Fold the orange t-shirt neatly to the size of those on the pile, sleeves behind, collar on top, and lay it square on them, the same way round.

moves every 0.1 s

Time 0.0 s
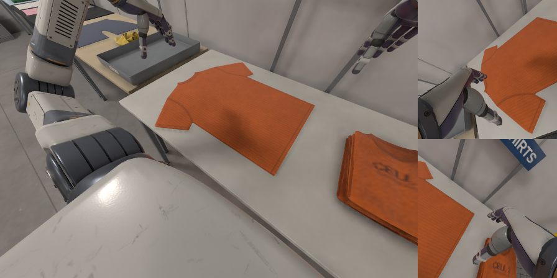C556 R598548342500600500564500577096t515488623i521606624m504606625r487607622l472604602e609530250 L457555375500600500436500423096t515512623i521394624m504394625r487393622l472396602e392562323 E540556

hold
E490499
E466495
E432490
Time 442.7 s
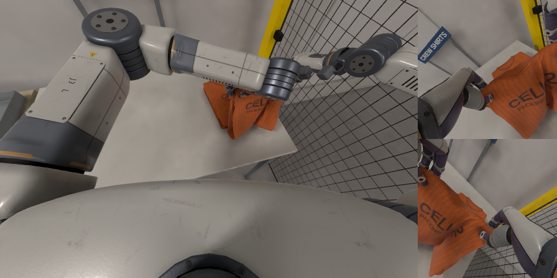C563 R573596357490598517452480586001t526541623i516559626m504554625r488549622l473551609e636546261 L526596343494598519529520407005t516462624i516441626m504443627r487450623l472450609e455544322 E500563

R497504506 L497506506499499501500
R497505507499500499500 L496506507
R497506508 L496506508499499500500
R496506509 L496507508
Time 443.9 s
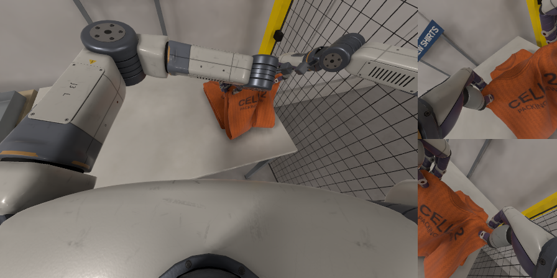C563 R567604370492599514452484586001t525541623i516559626m504554625r488549622l473551609e630545276 L522604355495599515530516406005t516462624i516441626m504443627r487450623l472450609e450549323 E500563

R495506514499500499500 L494506515499500500500
R495506515 L494506515498500500500
R495506515499501499500 L494506515
R495507515498501499500 L494507515499500499500
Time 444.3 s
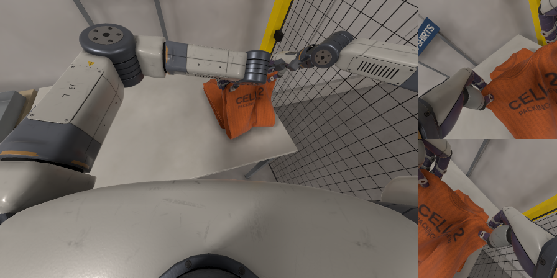C563 R565606375494599513452486587001t525541623i516559626m504554625r488549622l473551609e627544282 L520607361495599513530514406005t516462624i516441626m504443627r487450623l472450609e448551323 E500563

R496508514 L494508514499500499500
R496509514499500499500 L494509514e495512500
R496509513499500499500 L495509513499499500500
R496509512 L495509512498499499500
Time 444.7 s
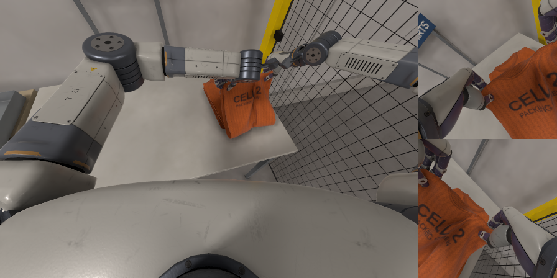C563 R563610381495599510452488587001t525541623i516559626m504554625r488549622l473551609e623545288 L519610366496599512530512406005t516462624i516441626m504443627r487450623l472450609e447554323 E500563

R496509511499500500500 L495509512
R496509510499500499500 L495510511499500500500
R496509510 L496510511499500500500
R497509510499500499500 L496509510
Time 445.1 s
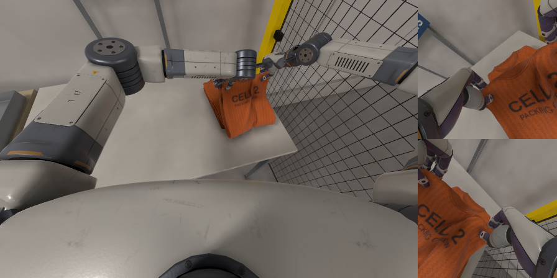C563 R562614385495599509452490587001t525541623i516559626m504554625r488549622l473551609e619546293 L517614371496599510530510405005t516462624i516441626m504443627r487450623l472450609e446557323 E500563

R497509509 L496508509
R497508508 L496508509499500500500
R497507507499501500500 L496508508
R498506507 L497507507499500499500
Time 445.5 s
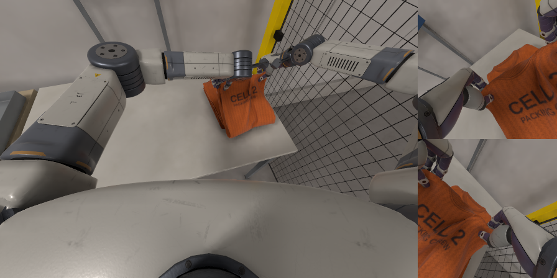C563 R560617388496600508452491587001t525541623i516559626m504554625r488549622l473551609e616548296 L516617374496600508530509405005t516462624i516441626m504443627r487450623l472450609e446559323 E500563

R499506506499500499500e493499507 L497506506
R498506505 L498505505
R499503504 L499503503
hold
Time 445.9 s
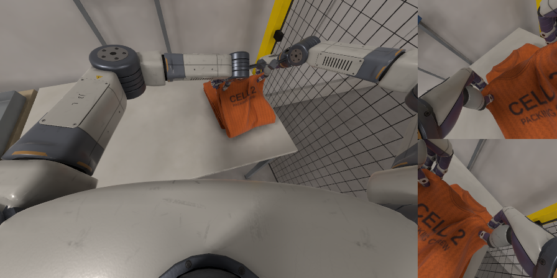C564 R560619390496600507452492587001t525541623i516559626m504554625r488549622l473551609e614548298 L515619376497600508530508405005t516462624i516441626m504443627r487450623l472450609e446560322 E500563

hold
hold
hold
hold
R500500500
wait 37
R499502502 L499502502
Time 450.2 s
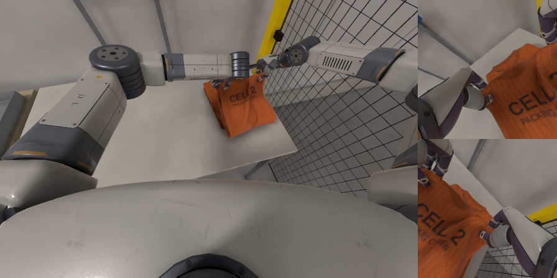C563 R560619390496600507451492587001t525541623i516559626m504554625r488549622l473551609e614549298 L515619376497600508530509405005t516462624i516441626m504443627r487450623l472450609e445560322 E500563

R498504504 L498504504499499500500
R498506506499500500500 L498506505
R498506507 L498507506499500500500
R497508507 L497508507
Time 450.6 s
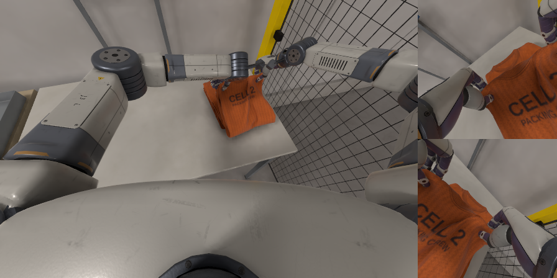C563 R559621392496600507451492587001t525541623i516559626m504554625r488549622l473551609e612550300 L515621378497600507531508405005t516462624i516441626m504443627r487450623l472450609e446561322 E500563

R497509507499501499500 L497508508499500499500
R497509507 L497509508
R497509508 L497509508
R496510509 L496510509
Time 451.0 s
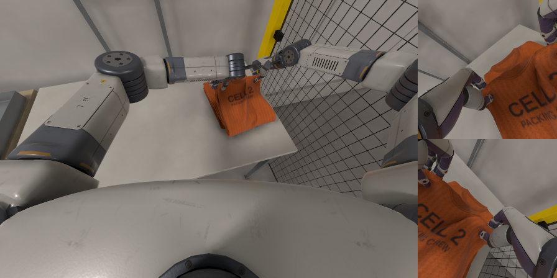C563 R558625395497600506452494587001t525541623i516559626m504554625r488549622l473551609e609552303 L514625381498600506531506405005t516462624i516441626m504443627r487450623l472450609e446563322 E500563

R496511510499500500500 L496510510499500500500
R497511511 L496511510
R496511510 L497510510499500499500e502503499
R496511510500500499500 L497511510e502501499
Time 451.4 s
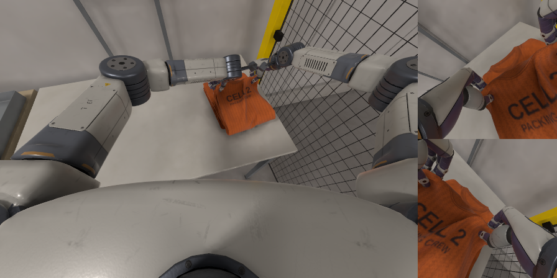C563 R556629399497600505452495587001t525541623i516559626m504554625r488549622l473551609e604556306 L512629385498600505530505405005t516462624i516441626m504443627r487450623l472450609e447565322 E500563

R496511510499500499500 L496510510e505503500
R496511511 L496510510499499500500
R497510511 L496510510
R497510510 L496510510
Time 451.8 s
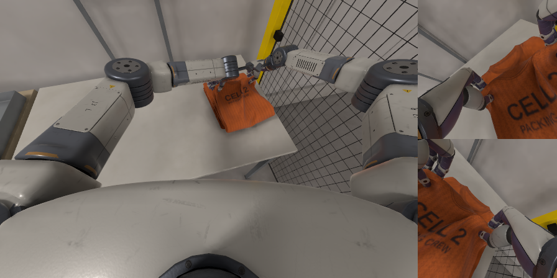C563 R555634403498600504451496587001t525541623i516559626m504554625r488549622l473551609e599560309 L511634389498600503531504405005t516462624i516441626m504443627r487450623l472450609e449567321 E500563

R497509509 L496510509e504510498
R497509508 L497509509500500500500e503513496
R497508508499501499500 L497509508e503513496
R497508508 L497508508e503509497
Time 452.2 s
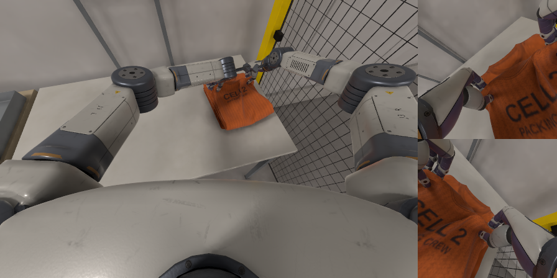C563 R553637406498600503452496588001t525541623i516559626m504554625r488549622l473551609e594564312 L509637393499600503531504405005t516462624i516441626m504443627r487450623l472450609e451572320 E500563

R498508507 L497507507499500499500e503508498
R499507507 L497506506e503508498
R499506506 L498506505e502507497
Le502506498
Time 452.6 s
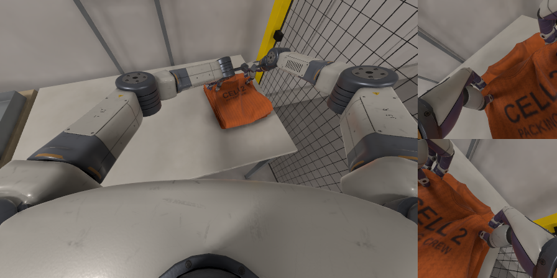C563 R553639409498600503452497588001t526541623i516559626m504554625r488549622l473551609e590566314 L508639395499600502531502405005t516462624i516441626m504443627r487450623l472450609e452574319 E500563

R499504502 L500503502
hold
R500503501
hold
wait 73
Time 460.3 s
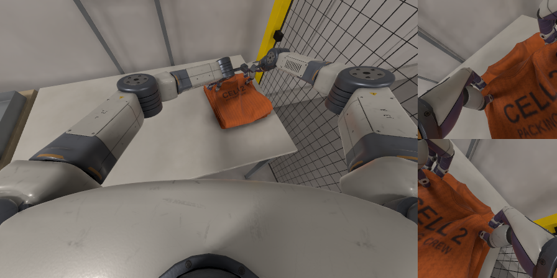C563 R552640409498600503452497588001t526541623i516559626m504554625r488549622l473551609e589567314 L508640395500600502531502405005t516462624i516441626m504443627r487450623l472450609e452575319 E500563

R501501501501500500500 L500500501501500501500
R501500500502500501500 L501499500502500501500
R501498500502500501500 L501497500503500501500
R501497499503500502500 L501496500504500501500
